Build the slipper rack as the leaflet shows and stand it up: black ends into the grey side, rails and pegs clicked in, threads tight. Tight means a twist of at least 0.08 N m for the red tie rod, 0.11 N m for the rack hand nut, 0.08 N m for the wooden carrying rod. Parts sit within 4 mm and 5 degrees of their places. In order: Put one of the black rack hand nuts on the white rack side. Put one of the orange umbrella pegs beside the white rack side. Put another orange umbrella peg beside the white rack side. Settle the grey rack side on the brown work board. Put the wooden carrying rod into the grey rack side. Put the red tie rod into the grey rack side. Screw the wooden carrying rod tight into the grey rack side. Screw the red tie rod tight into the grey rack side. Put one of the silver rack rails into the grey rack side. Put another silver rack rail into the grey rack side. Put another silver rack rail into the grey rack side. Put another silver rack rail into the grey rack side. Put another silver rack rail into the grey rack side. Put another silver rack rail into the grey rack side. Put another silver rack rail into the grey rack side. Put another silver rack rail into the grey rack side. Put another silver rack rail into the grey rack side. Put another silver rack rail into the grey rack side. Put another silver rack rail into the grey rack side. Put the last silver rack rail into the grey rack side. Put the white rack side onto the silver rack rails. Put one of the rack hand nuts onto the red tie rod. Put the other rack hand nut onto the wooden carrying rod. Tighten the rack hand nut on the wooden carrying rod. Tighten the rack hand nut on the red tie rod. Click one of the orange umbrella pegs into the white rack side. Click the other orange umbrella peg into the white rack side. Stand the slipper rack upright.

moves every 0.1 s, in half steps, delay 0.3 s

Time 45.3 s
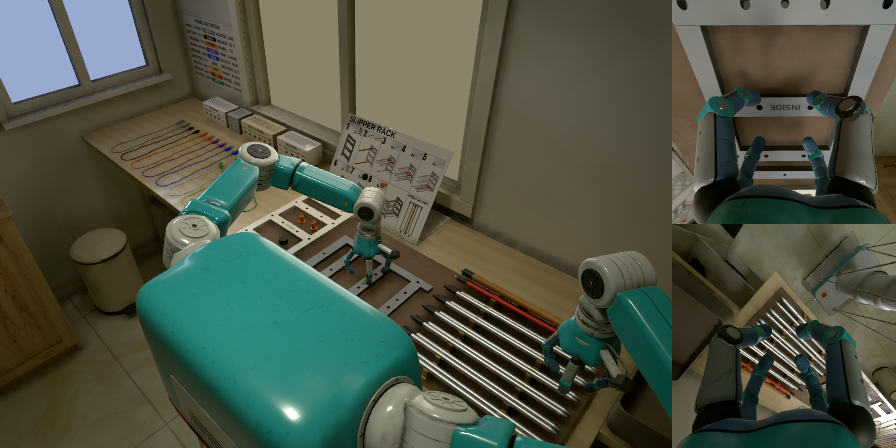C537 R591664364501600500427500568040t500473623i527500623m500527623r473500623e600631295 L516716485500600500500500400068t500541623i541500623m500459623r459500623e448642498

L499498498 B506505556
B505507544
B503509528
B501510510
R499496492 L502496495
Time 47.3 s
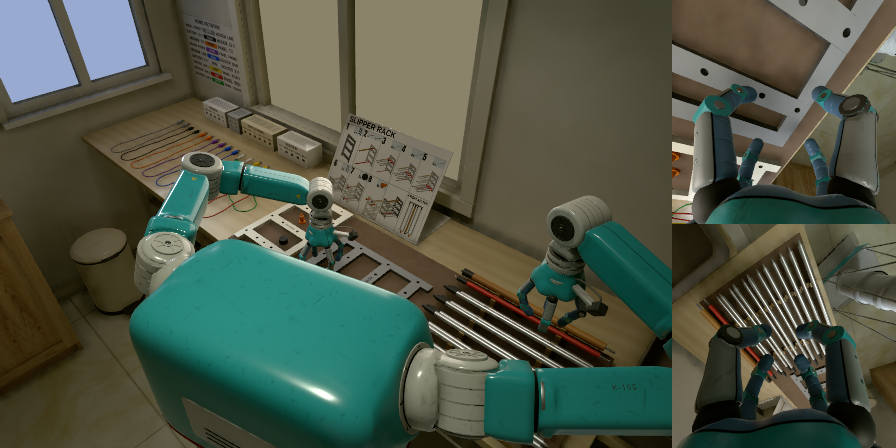C537 R592664395501600500412500548040t500473623i527500623m500527623r473500623e618631331 L485714492499600491551492414087t500551624i550500624m500450624r450500624e417642488

R499498498 L468476494472422510500
L471478495470424510500t500501500e458488493
L471476495470424510500e453490491
L471476495470422512500t500499500e445492487
L469478496470422512500
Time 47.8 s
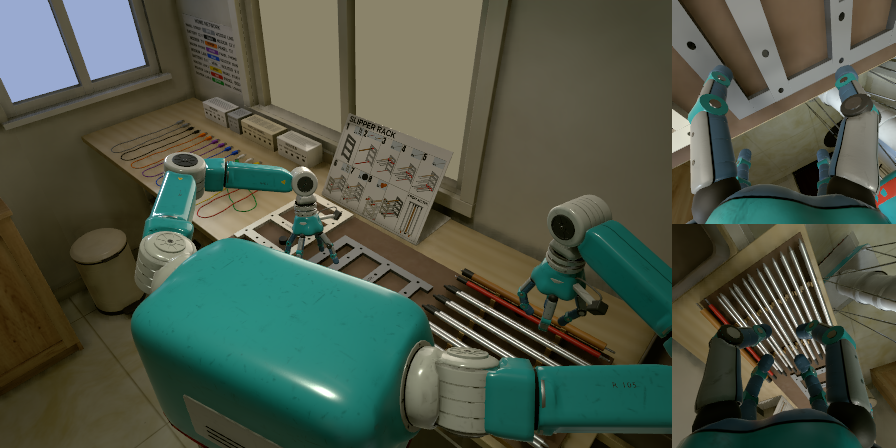C537 R592664396501600500412500548040t500473623i527500623m500527623r473500623e618631331 L478709490507594466595483475126t500573623i573500623m500428623r427500623e406642487

L469476496468424513500
L472474497468424513500
L472474497467424513500
L472476497467424513500
R499498498 L472476499467424513500
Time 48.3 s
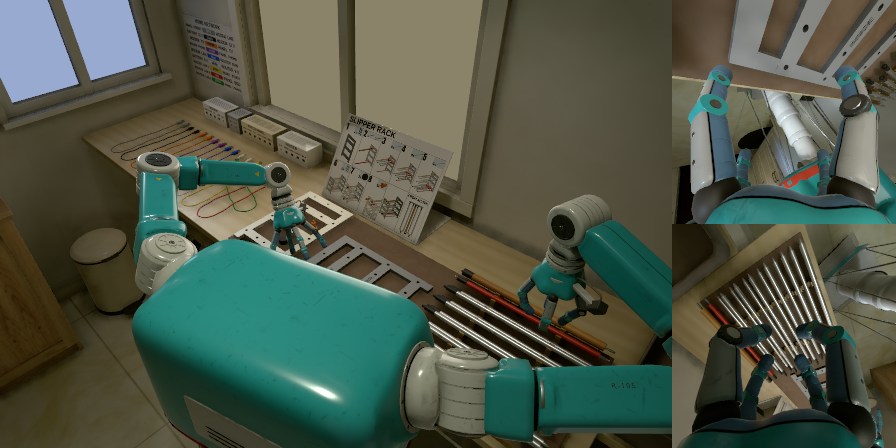C537 R592664396501600500412500548040t500473623i527500623m500527623r473500623e618631331 L470703489529583452587498549126t500572623i573500623m500428623r427500623e392639484

L470476500465424514500
L470476500464424512500e450472464
L470474500464426512500e450466460
L468474500464426512500
L468476500463426510500
